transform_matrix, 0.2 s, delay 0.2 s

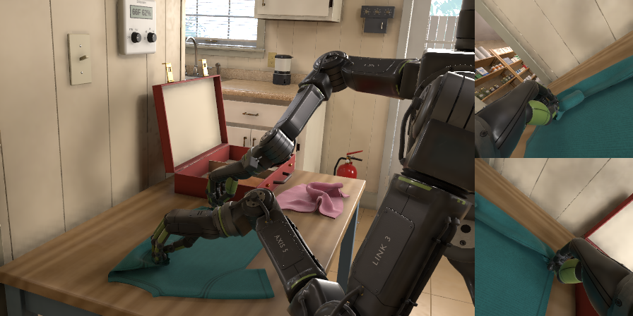R 524 -138 28, 16 0 -99, 99 0 16, 0, tips 13 56 117, 21 47 123, 3 58 127, -12 48 122, -28 50 110. L 518 132 27, 48 13 -87, -84 -21 -50, 0, tips 20 -54 119, 23 -62 127, 5 -47 121, -12 -50 122, -27 -52 109. Base. Camera 96 837 461, 35 -90 -27, -93 -38 4
right matrix: 0.005 0.986 0.164 0.524 1.000 -0.005 -0.004 -0.138 -0.003 0.164 -0.986 0.028; gripper: 0.000; thumb: 0.013 0.056 0.117; index: 0.021 0.047 0.123; middle: 0.003 0.058 0.127; ring: -0.012 0.048 0.122; little: -0.028 0.050 0.110
left matrix: 0.250 -0.840 0.481 0.518 -0.968 -0.214 0.130 0.132 -0.006 -0.498 -0.867 0.027; gripper: 0.000; thumb: 0.020 -0.054 0.119; index: 0.023 -0.062 0.127; middle: 0.005 -0.047 0.121; ring: -0.012 -0.050 0.122; little: -0.027 -0.052 0.109
base: 0.000 0.000 0.000

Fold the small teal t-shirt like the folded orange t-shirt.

right matrix: 0.005 0.987 0.164 0.520 1.000 -0.004 -0.003 -0.138 -0.002 0.164 -0.987 0.029; thumb: 0.015 0.036 0.124; index: 0.021 0.058 0.125; middle: 0.004 0.059 0.125; ring: -0.012 0.058 0.122; little: -0.028 0.060 0.110
left matrix: 0.250 -0.840 0.481 0.515 -0.968 -0.214 0.130 0.131 -0.007 -0.498 -0.867 0.027; thumb: 0.015 -0.036 0.124; index: 0.021 -0.058 0.125; middle: 0.004 -0.059 0.125; ring: -0.012 -0.059 0.122; little: -0.028 -0.060 0.109
